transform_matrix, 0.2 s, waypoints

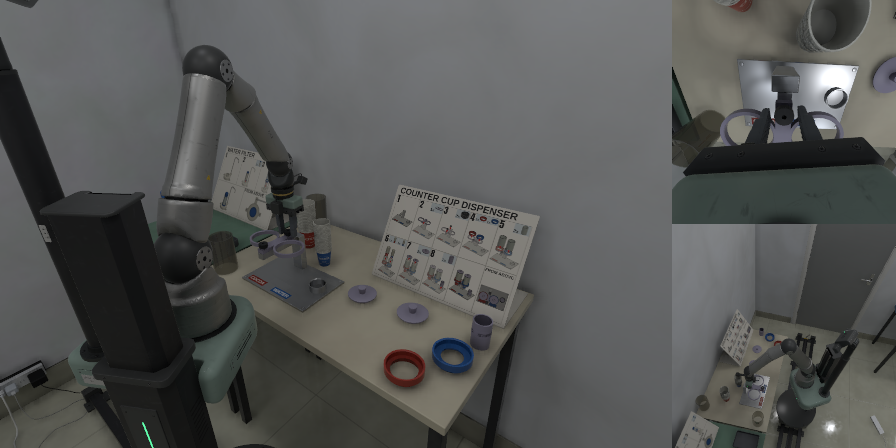R 463 -75 156, 0 0 -100, -38 -92 1, 38. Base. Camera -568 -453 700, 88 19 -44, 19 -98 -5
matrix: 0.923 -0.384 -0.002 0.463 -0.384 -0.923 -0.005 -0.075 0.000 0.005 -1.000 0.156; gripper: 0.038
base: 0.000 0.000 0.000

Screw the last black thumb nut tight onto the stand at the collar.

matrix: 0.997 0.077 0.000 0.463 0.077 -0.997 -0.005 -0.076 0.000 0.005 -1.000 0.156
